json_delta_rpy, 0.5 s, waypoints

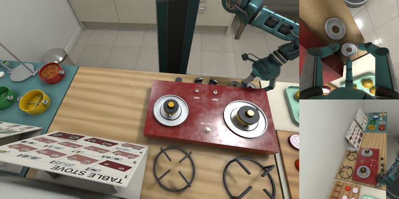R 406 272 26, 0 0 -100, -22 98 0, 56, tips 0 -36 153, 31 18 152, -31 18 153. Base. Camera 789 -173 654, -50 -4 -87, 7 99 -8

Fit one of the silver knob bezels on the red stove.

{"arm": {"position": {"x": -0.2, "y": -0.3, "z": -12.1}, "rotation": {"roll": 0.1, "pitch": 0.0, "yaw": 0.0}, "grip": 0.18, "thumb": {"thumb_x": 0.0, "thumb_y": 22.3, "thumb_z": -5.7}, "index": {"index_x": -22.5, "index_y": -13.6, "index_z": -7.7}, "middle": {"middle_x": 21.7, "middle_y": -12.3, "middle_z": -7.6}}}
